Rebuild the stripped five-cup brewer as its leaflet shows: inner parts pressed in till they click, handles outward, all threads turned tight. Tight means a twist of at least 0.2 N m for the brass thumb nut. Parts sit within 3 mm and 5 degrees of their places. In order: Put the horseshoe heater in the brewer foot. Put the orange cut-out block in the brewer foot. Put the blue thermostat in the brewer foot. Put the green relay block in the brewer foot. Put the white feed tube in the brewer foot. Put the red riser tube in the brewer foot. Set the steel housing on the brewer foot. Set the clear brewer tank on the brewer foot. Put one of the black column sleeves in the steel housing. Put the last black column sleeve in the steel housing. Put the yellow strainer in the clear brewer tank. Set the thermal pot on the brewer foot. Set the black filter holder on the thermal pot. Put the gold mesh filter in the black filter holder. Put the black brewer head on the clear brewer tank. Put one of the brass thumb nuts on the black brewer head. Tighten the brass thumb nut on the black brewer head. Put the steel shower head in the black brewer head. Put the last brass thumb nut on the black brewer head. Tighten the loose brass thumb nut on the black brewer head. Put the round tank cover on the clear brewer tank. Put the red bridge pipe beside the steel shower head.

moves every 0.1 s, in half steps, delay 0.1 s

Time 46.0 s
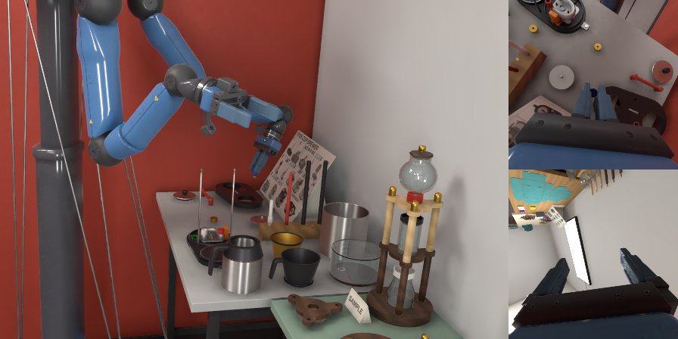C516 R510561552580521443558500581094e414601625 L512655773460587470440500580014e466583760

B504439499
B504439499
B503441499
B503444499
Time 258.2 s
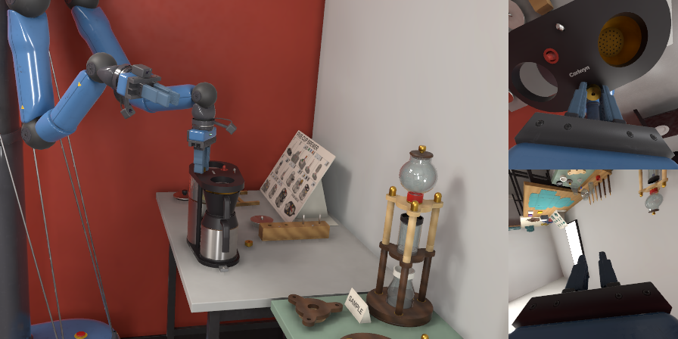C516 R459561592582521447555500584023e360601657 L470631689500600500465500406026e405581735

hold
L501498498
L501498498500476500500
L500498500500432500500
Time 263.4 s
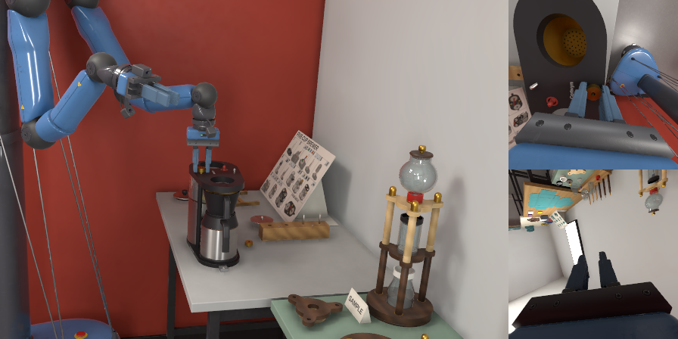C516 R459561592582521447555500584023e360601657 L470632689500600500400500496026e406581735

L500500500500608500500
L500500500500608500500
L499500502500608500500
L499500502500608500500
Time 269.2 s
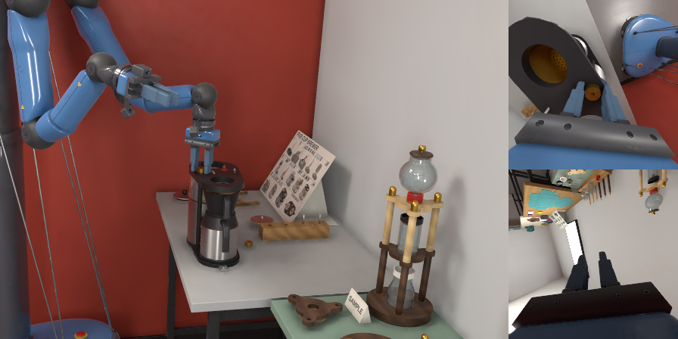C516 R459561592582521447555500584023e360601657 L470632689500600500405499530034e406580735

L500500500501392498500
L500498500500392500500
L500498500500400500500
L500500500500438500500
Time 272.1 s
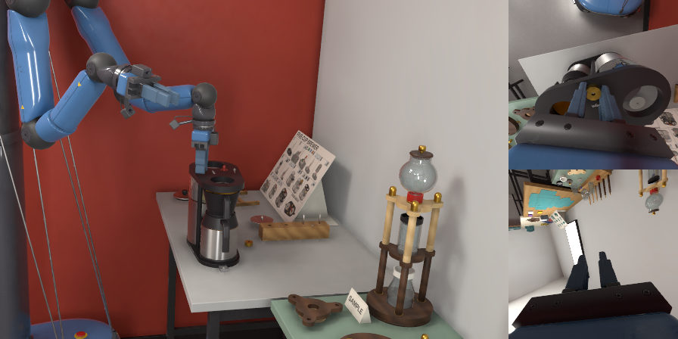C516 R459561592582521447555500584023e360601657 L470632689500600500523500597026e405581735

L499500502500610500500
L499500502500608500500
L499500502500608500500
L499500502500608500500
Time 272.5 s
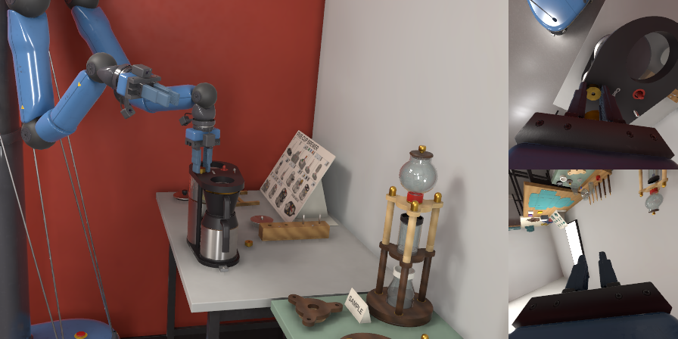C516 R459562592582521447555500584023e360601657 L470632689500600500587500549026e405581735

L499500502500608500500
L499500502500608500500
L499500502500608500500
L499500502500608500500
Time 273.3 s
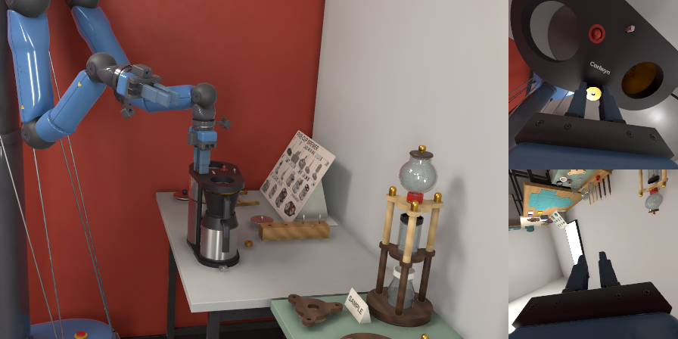C516 R459561592582521447555500584023e360601657 L470632689500600500543500410026e405581735

L499500502500610500500
L500500500500602500500
L500500500500562500500
L500500500500522500500
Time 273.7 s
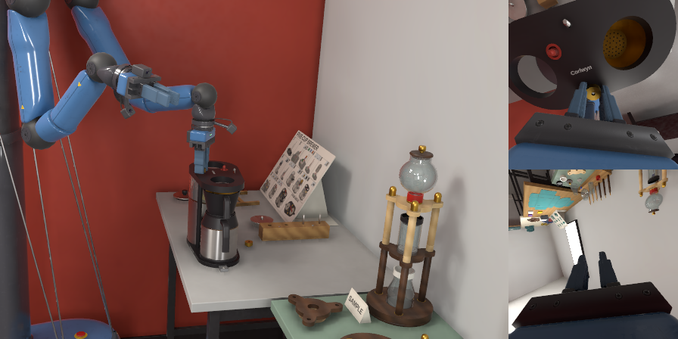C516 R459561592582521447555500584023e360601657 L470632689500600500469500405026e405581735

hold
hold
L500500500500500500510
L500500500500500500508
hold
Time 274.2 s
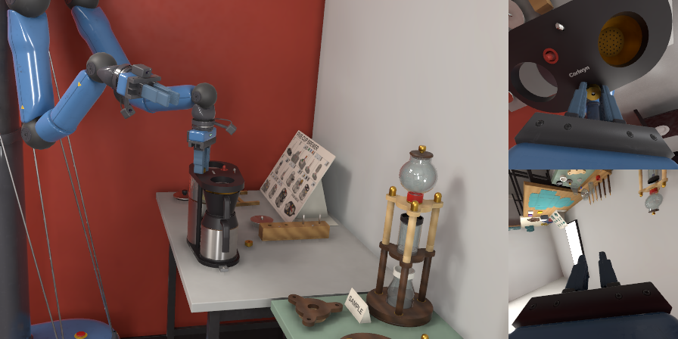C516 R459561592582521447555500584023e360601657 L470632689500600500465500406026e405581735

hold
L500498500500492500500
L499498502500454500500
L499500502500416500500
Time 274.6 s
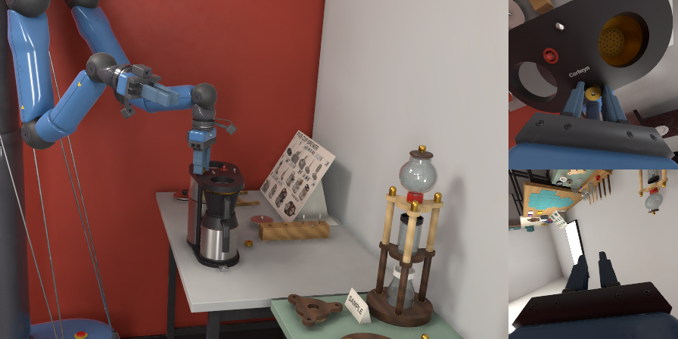C516 R459561592582521447555500584023e360601657 L470632689500600500467500406034e405581735

L500500500500398500500
L500500500500394500500
L500500500501394498500
L500500500501394498500
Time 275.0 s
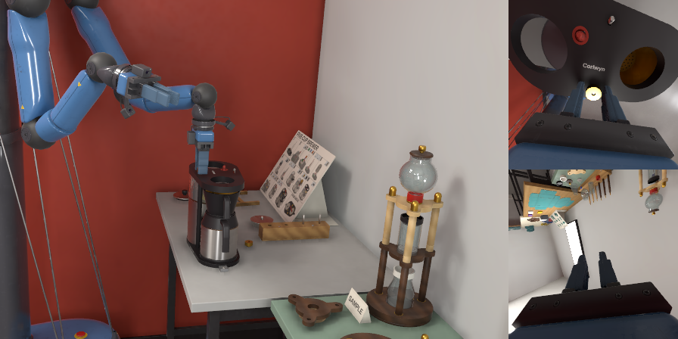C516 R459561592582521447555500584023e360601657 L470632689500600500527500404034e405581735

L500498500500394500500
L500498500500394500500
L500500500500394500500
L500500500500394500500
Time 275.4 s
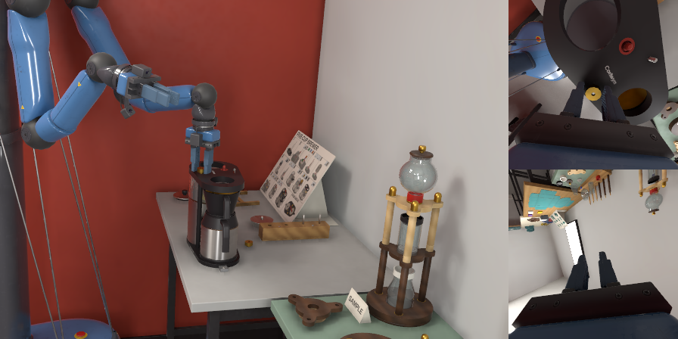C516 R459561592582521447555500584023e360601657 L470632689500600501593500462034e405581735

L499498502500396500500
L499498502500396500500
L500500500500394500500
L500500500500394500500
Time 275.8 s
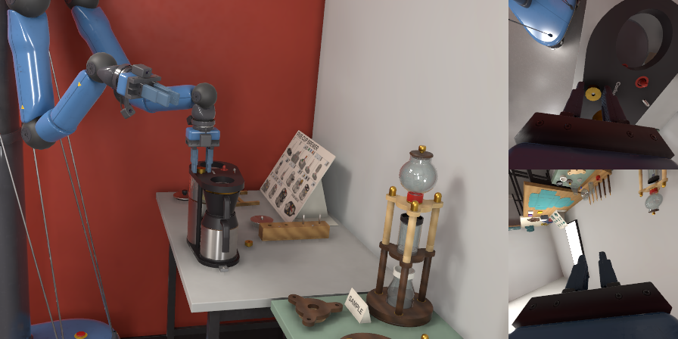C516 R459561592582521447555500584023e360601657 L470632689500600501591500540034e405581735

L500500500498394499500
L500500500500394500500
L500500500500394500500
L500498500500394500500
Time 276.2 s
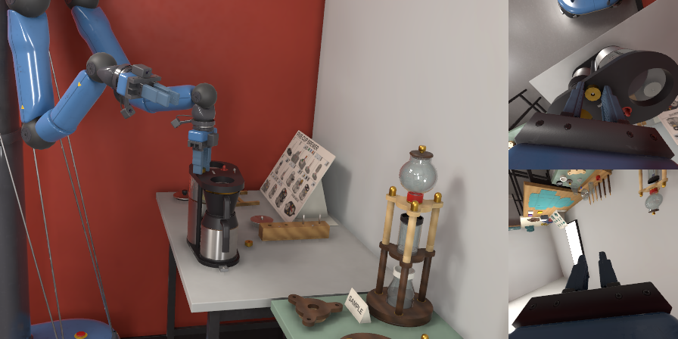C516 R459561592582521447555500584023e360601657 L470632689500600500534500594034e406581735

L497500500500394500500
L500500500500394500500
L500500500501394498500
L500498500501396498500
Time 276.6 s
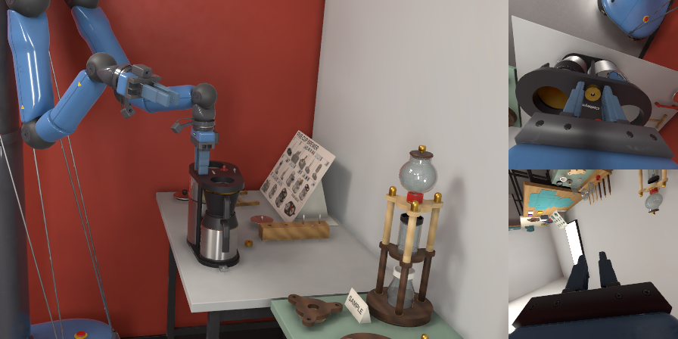C516 R459561592582521447555500584023e360601657 L470632689500600500455500589034e406581735

L500498500500396500500
L500500500498394499500
L499500502498394499500
L499500502500402500500
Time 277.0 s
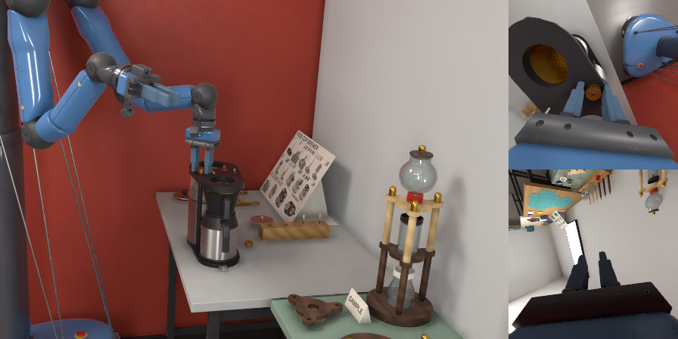C516 R459561592582521447555500584023e360601657 L470632689500600500405500530034e406581735

L500498500500438500500
L500498500500478500500
hold
L500500500500500500493
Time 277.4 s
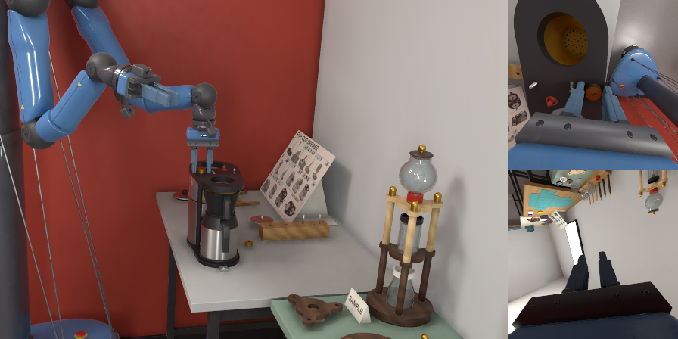C516 R459561592582521447555500584023e360601657 L470632689500600500401500483034e405581735

hold
L500500500500502500493
hold
hold
L500498500500500500493
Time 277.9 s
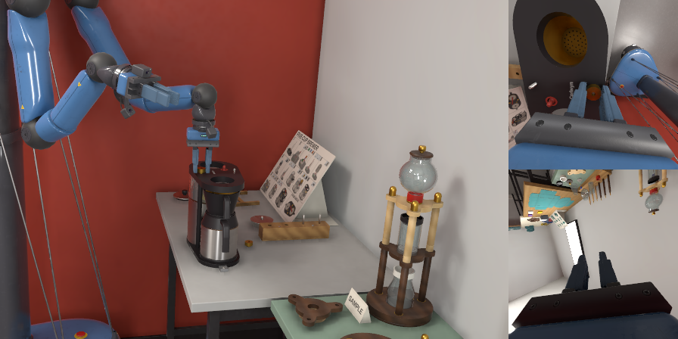C516 R459561592582521447555500584023e360601657 L470632689500600500401500484027e406581735

hold
L500498500500500500493
L500498500500506500500
L500498500500542500500
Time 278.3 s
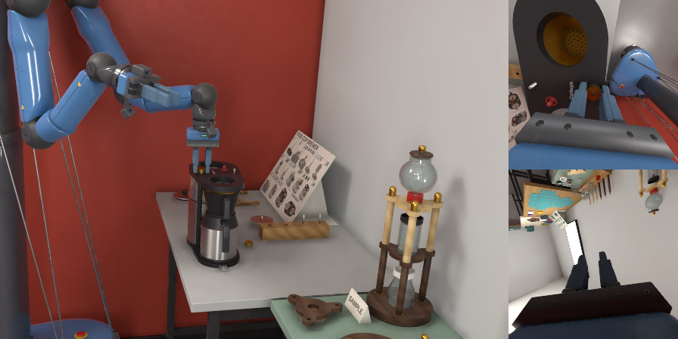C516 R459561592582521447555500584023e360601657 L470632689500600500401500484026e405581735

L500498500500580500500
L500498500500598500500
L500498500500600500500
L500498500500600500500
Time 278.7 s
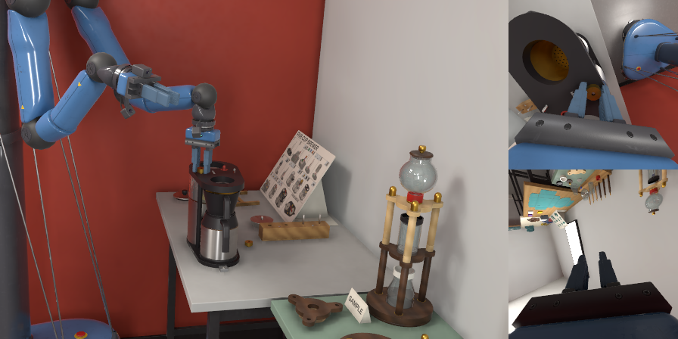C516 R459561592582521447555500584023e360601657 L470632689500600500409500542026e405581735

L500498500500600500500
L497498500500602500500
L497498500500602500500
L497498500500602500500
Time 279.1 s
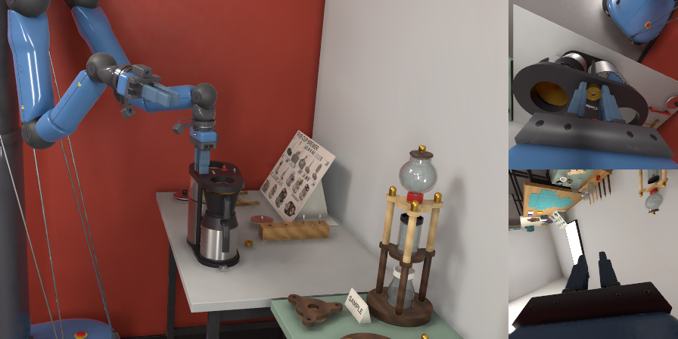C516 R459562592582521447555500584023e360601657 L470632689500600500464500593026e405581735

L499498502500600500500
L499498502502600501500
L499500502502600501500
L499498502500600500500
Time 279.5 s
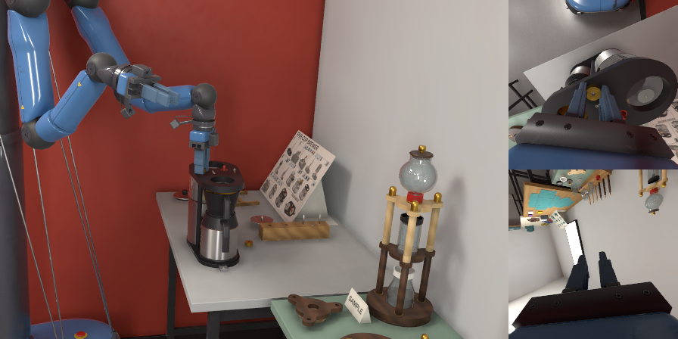C516 R459561592582521447555500584023e360601657 L470632689500600500539500592026e405581735

L499498502500602500500
L499498502502602501500
L499498502502600501500
L499500502500600500500
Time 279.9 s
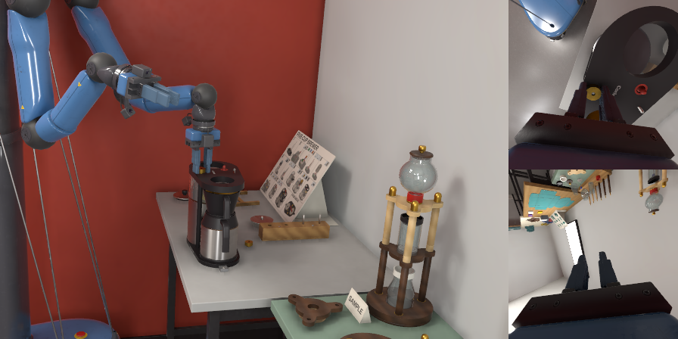C516 R459562591582521447555500584023e360601657 L470632689500600500588500548026e405581735

L499500502500602500500
L499500502500602500500
L499498502500600500500
L500498503500600500500
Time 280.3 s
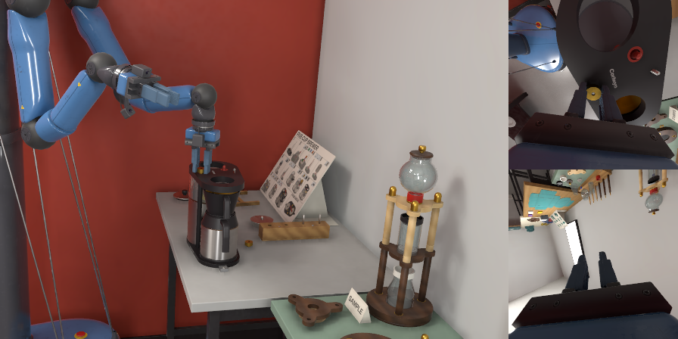C516 R459561592582521447555500584023e360601657 L470632689500600500596500473026e405581735

L500500503500598500500
L500500503500582500500
L499498502500564500500
L497498500502544501500
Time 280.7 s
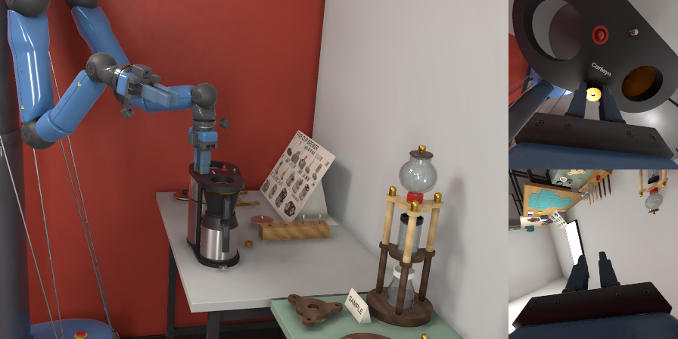C516 R459561592582521447555500584023e360601657 L470632689500600500552500414026e405581735

L497498500502528501500
L497498500500516500500
hold
hold
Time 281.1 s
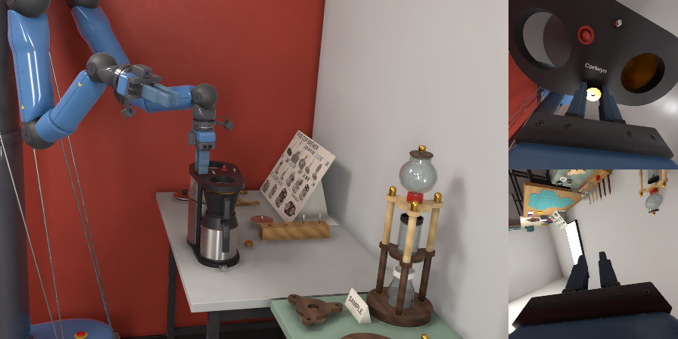C516 R459562592582521447555500584023e360601657 L470632689500600500536500407026e405581735

L497498500500522500500
L497498500500538500500
L499498502500528500500
hold
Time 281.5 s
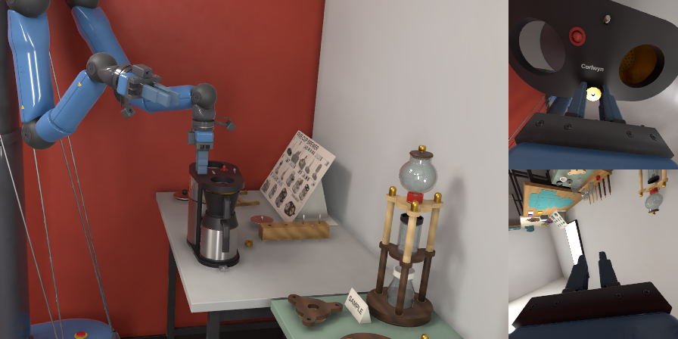C516 R459562592582521447555500584023e360601657 L470632689500600500521500402026e405581735

hold
hold
L499500502500502500510
L499500502500502500509
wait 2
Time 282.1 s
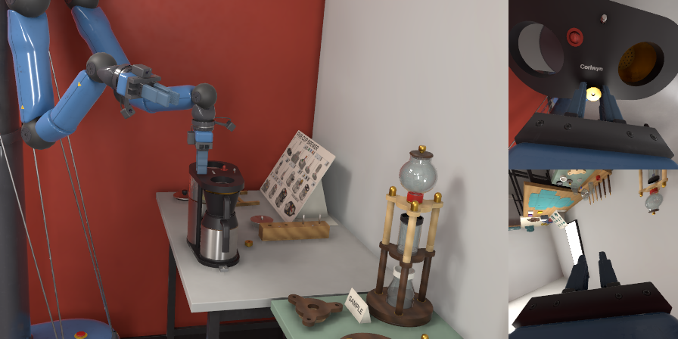C516 R459561592582521447555500584023e360601657 L470632689500600500519500402034e405581735

L500498500
hold
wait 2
L500490500
L500478500498498499500
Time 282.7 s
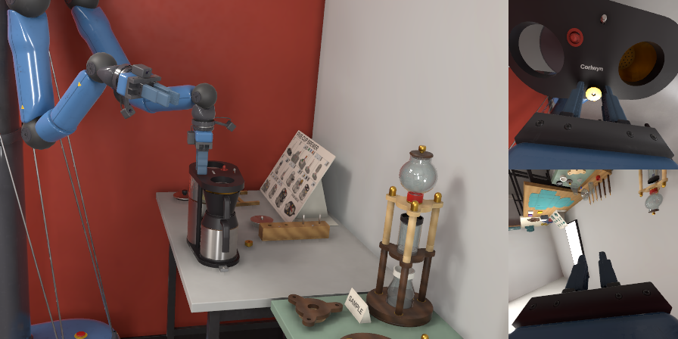C516 R459561592582521447555500584023e360601657 L470632689500600500518500402035e405581735

L501464498497492495500
L501454498495486493493
L501442498489480491500
L501438498486474489493
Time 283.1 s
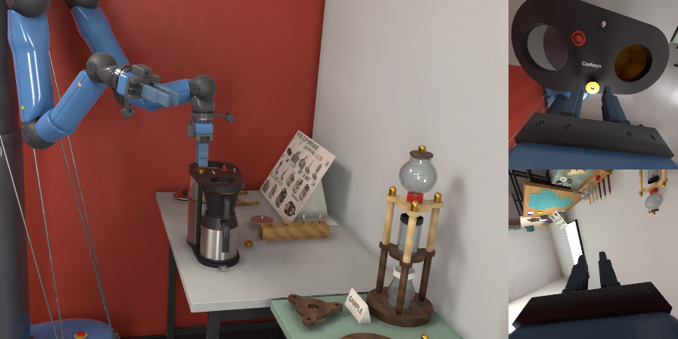C516 R459561592582521447555500584023e360601657 L471625689503600498524497403035e405581736

L503440503484472487500
L505446509485470490496
L507460526487468494500
L511472544488468498500
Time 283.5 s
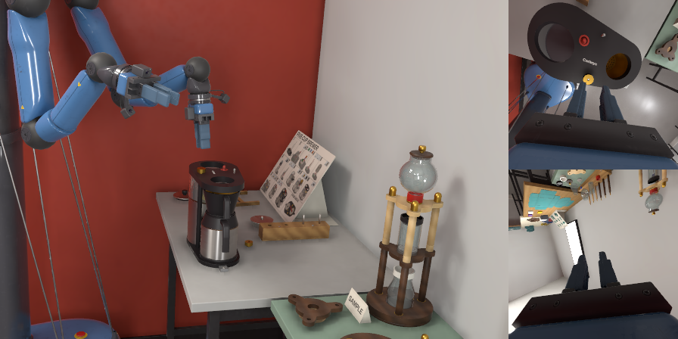C516 R459561592582521447555500584023e360601657 L471613689512599489540485410028e402584739

L512486561490466502500
L514496572492464504500
L513500580493464505500
L513500580493464505500
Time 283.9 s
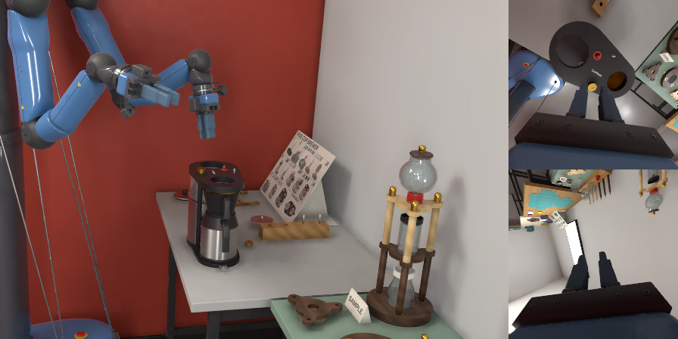C516 R459561592582521447555500584023e360601657 L474608702517597484564477427024e401587745

L513500577493464505500
L513500577492464504500
L513498580492464504500
L513500580492464504500
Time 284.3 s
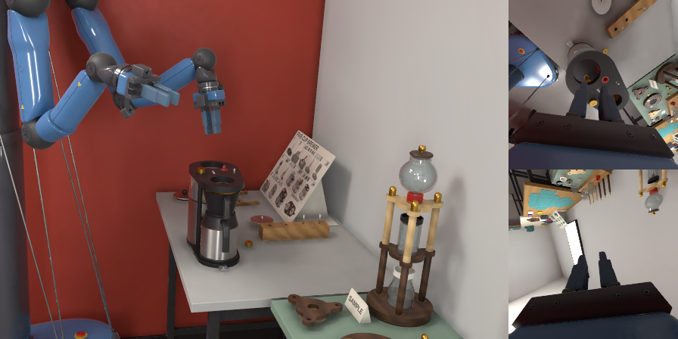C516 R459561592582521447555500584023e360601657 L477608719518597483583476449024e401589753

L512504574492464504500
L511510566492464504500
L509524553493464505500
L507540536492464507500
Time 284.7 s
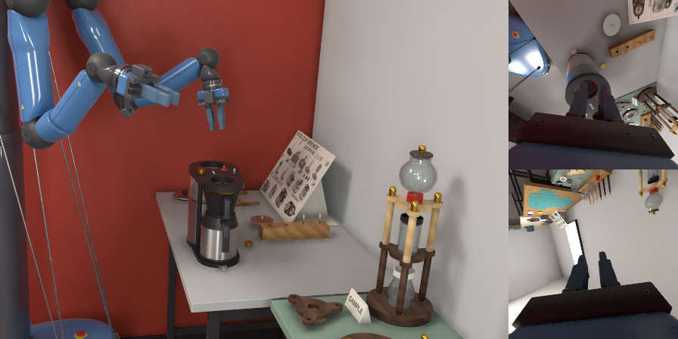C516 R459561592582521447555500584023e360601657 L480609736520596482594476476024e400591760

L503558518492464507500
L501568506491464508500
L499574502491464508500
L499576502492466507500
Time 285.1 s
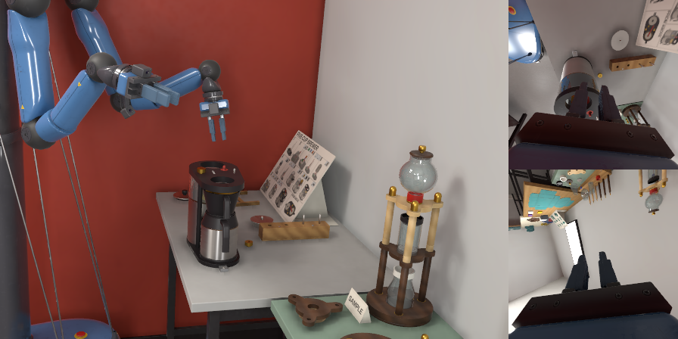C516 R459561592582521447555500584023e360601657 L481621741519596481598481504024e396593763

L499578502492466507500
L500576500492464507500
L500576500492464507500
L500574500493464505500
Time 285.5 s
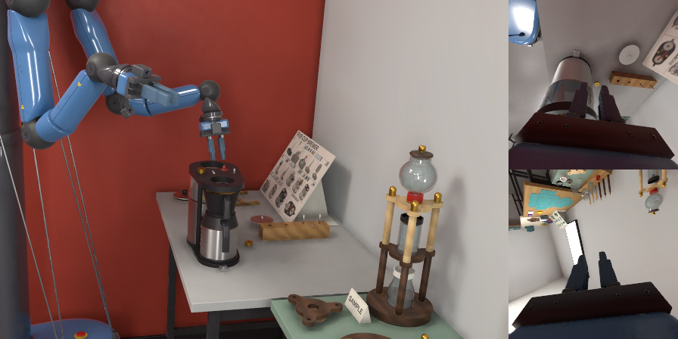C516 R459561592582521447555500584023e360601657 L481638741519596480594488531024e391595764

L500576500493464505500
L500576500493464505500
L499576502496462505500
L499576502496462505500
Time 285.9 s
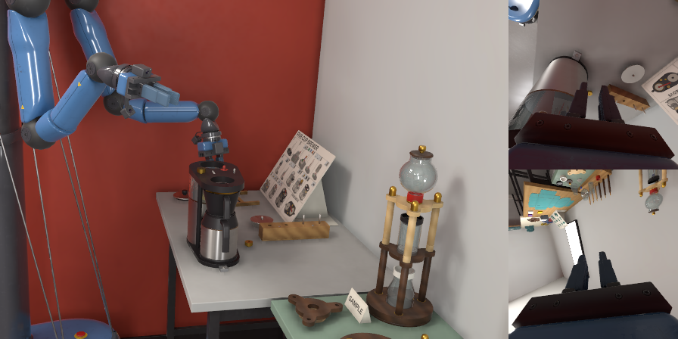C516 R459561592582521447555500584023e360601657 L481655741520596481582494557024e390595764

L499576502496464505500
L500574503497464503500
L502568501499468502500
L502558501499472502500
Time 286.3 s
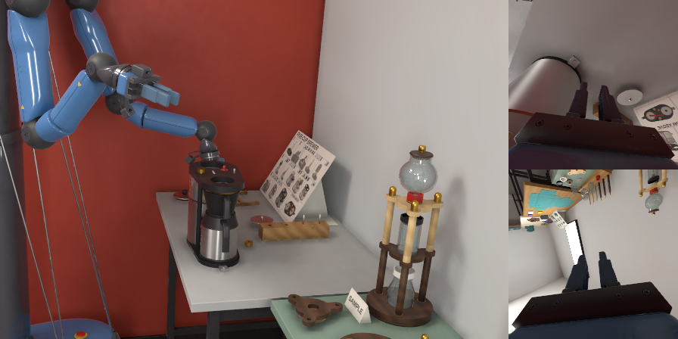C516 R459561592582521447555500584023e360601657 L481673741522596484563499578024e392595763

L499540502499480502500
L499522502500488500500
L500510500
hold
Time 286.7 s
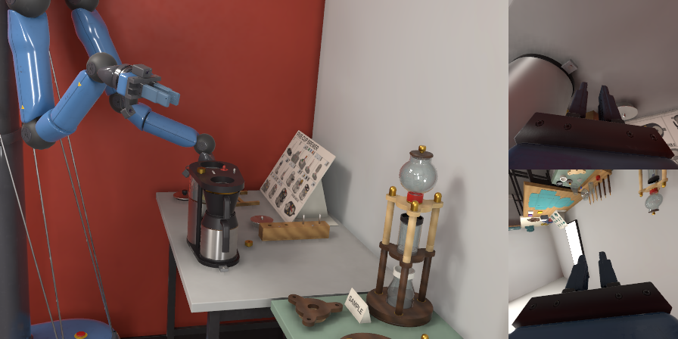C516 R459561592582521447555500584023e360601657 L481682742523597487550500587024e396593762

hold
hold
B501500500
B505502500
B512504500
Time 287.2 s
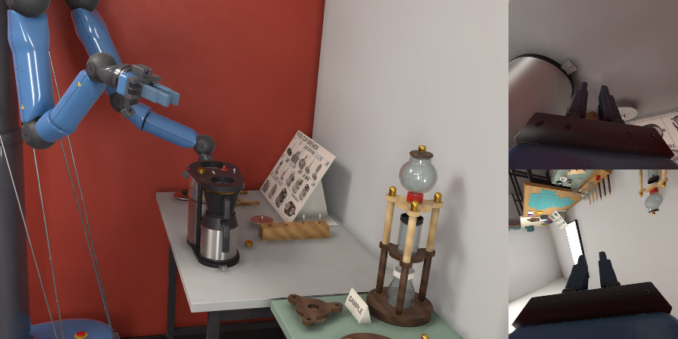C516 R459561592582521447555500584023e360601657 L481683741523597488549499587024e396593762

B518506500
B524508499
B528510499
B531510500
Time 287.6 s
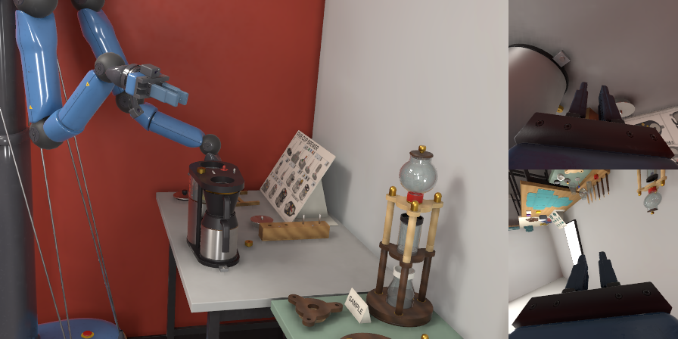C516 R464561593582521447555500584023e367601659 L486682743523596488549499587024e403593764

B533511500
B534511499
B533511499
B532511500
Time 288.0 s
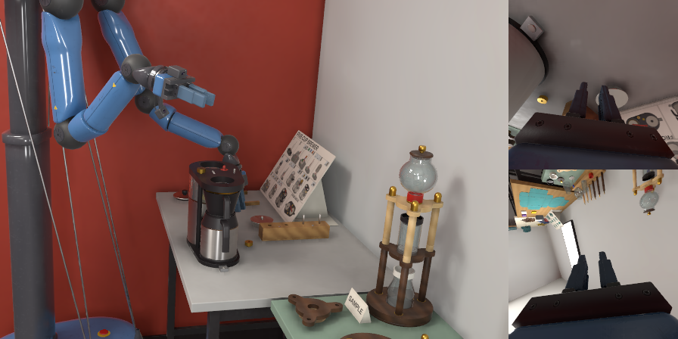C516 R481561597582521446555500584023e382601663 L503683747523597487550499587024e418593768

B530510500
B527509500
B523508500
B517506499
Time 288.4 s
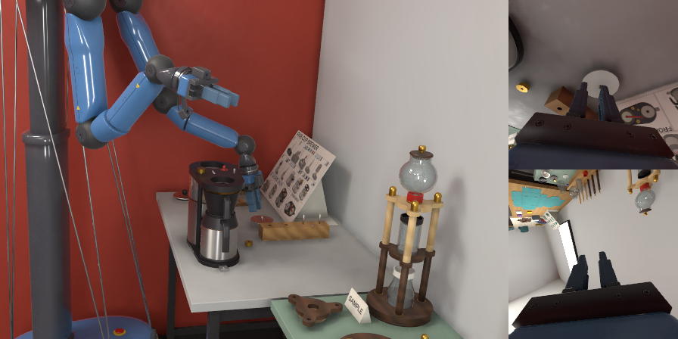C516 R495562601582521446555500584023e395601666 L517683751523597487550500587024e432593771

B511504499
B505501500
hold
hold
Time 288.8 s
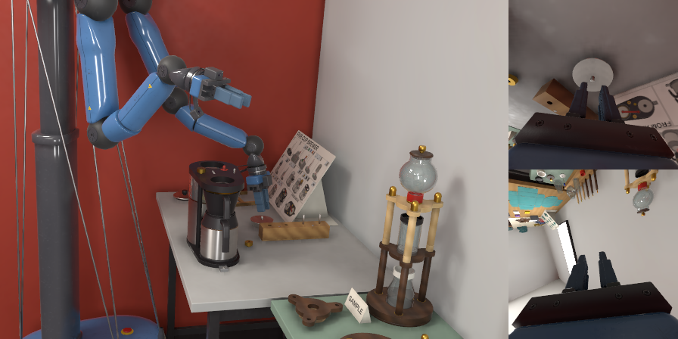C516 R500562603582521446555500584023e401601668 L523683752523597487550500587024e438593773

hold
hold
hold
hold
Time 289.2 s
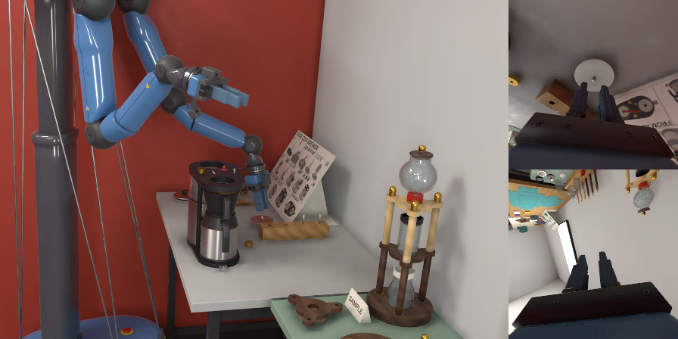C516 R499561602582521446555500584023e401601668 L522682752523596487550499587024e437593773

hold
hold
hold
L498502499
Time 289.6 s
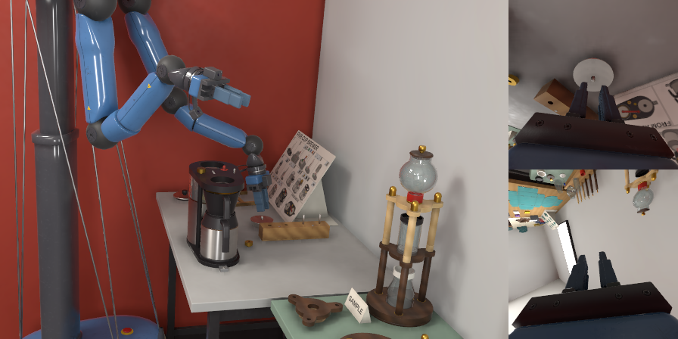C516 R500561602582521446555500584023e401601668 L523683752523597487550500587024e437593773

L500508500
L501516498
L503522497
L501524498
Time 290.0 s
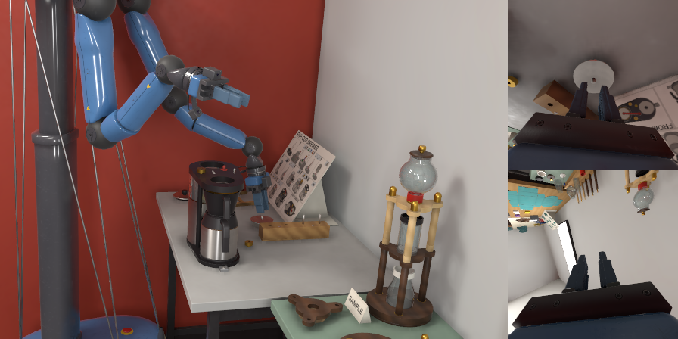C516 R500561602582521446555500584023e401601668 L522685752523597487550499587024e439592773

L498522499499500502500
L498514499
L500508500
L500504500
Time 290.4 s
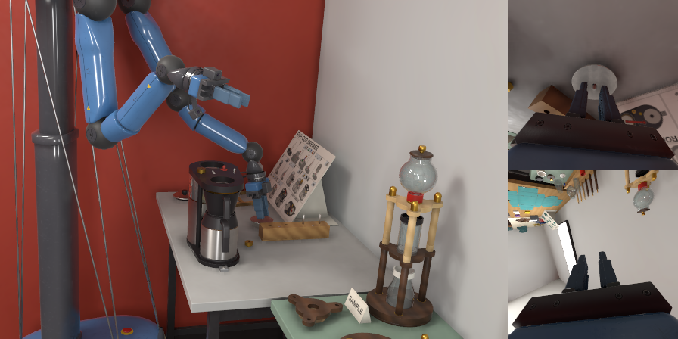C516 R500561602582521446555500584023e401601668 L523689751522597487550500587024e443590772

hold
L499500502
L499500502500500500477
hold
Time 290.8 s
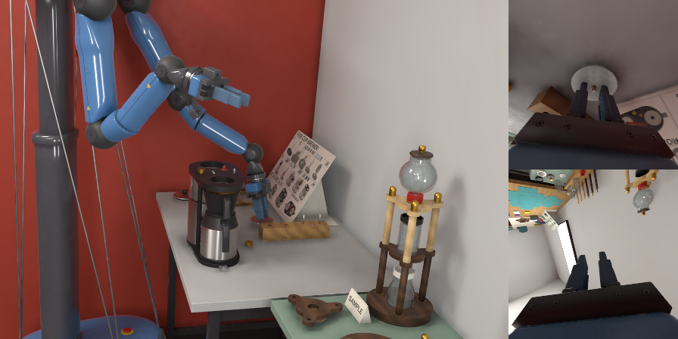C516 R500561602582521446555500584023e401601668 L523690752522597487550500587024e443590772

hold
hold
hold
hold
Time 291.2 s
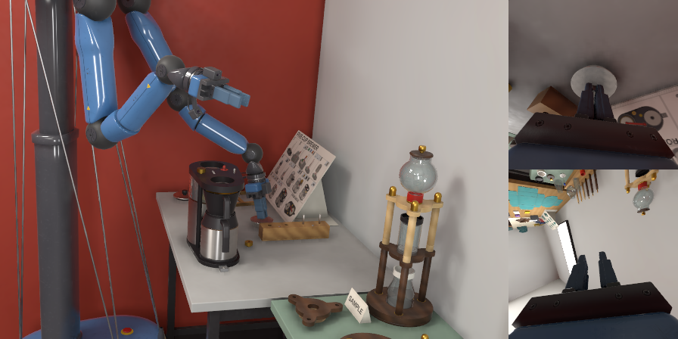C516 R500561602582521446555500584023e401601668 L523690752522597487550500587008e443590772

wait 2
L500490497
L498476496
L496454489500502500500
L490434484500504500500
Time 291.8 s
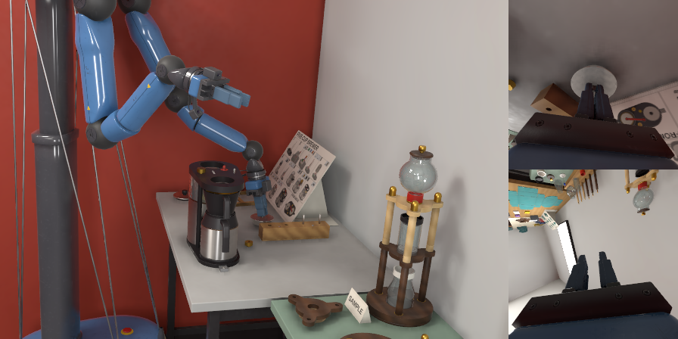C516 R500561602582521446555500584023e401601668 L522686751522597487550500587008e441591772

L488416477500504500500
L485404470500506500500
L486400466500506500500
L485400465500506500500
